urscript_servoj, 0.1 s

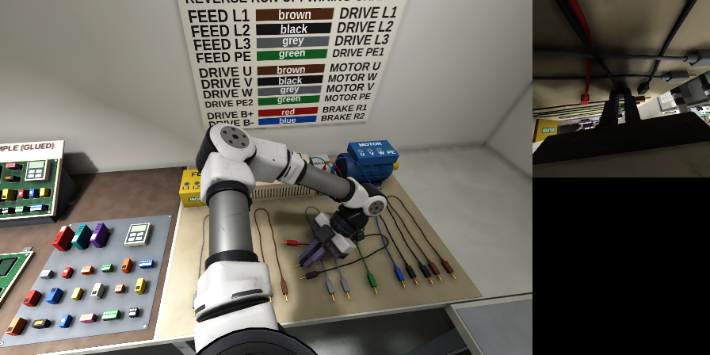R joints -10 101 116 109 69 103 156, 546 -145 17, -25 65 -72, -93 -37 0, 11. Torso joints 663. Base. Head -6 43. Camera 252 -8 607, 72 -7 -69, -10 -100 0
servoj([-0.1760, 1.7579, 2.0217, 1.8940, 1.1994, 1.7922, 2.7184])
rq_move(229)
set_torso([0.663])
set_base([0.000, 0.000, 0.0000])
set_head([-0.0988, 0.7585])

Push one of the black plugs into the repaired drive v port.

servoj([-0.2598, 1.8342, 1.9340, 1.9489, 1.1923, 1.7589, 2.6929])
rq_move(254)
set_base([0.000, 0.000, 0.0001])
